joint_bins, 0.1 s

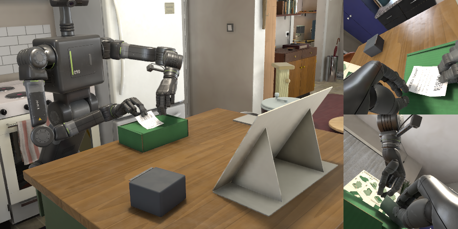R joints 10 12 -58 110 96 67 -100, 444 -34 105, 91 -13 -39, 38 -5 92, 0, tips 18 44 123, 20 54 126, 6 49 123, -10 43 56, -22 42 51. L joints 81 22 -81 75 97 -56 -26, 536 -17 126, 1 -5 -100, -27 96 -5, 4, tips 15 -37 124, 24 -56 126, 6 -56 125, -10 -41 66, -21 -39 60. Torso joints 381. Base. Camera 1352 -1160 521, -54 79 -28, 83 55 -4

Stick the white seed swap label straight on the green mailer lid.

128 128 128 128 128 128 128 1 128 128 128 128 128 128 128 129 129 128 128 128 128 128 128 128 128 128 128 128 128 128 10 128 128 128 128 128 128 128 128 128 128 128 128 128 128 128 128 128 128 128
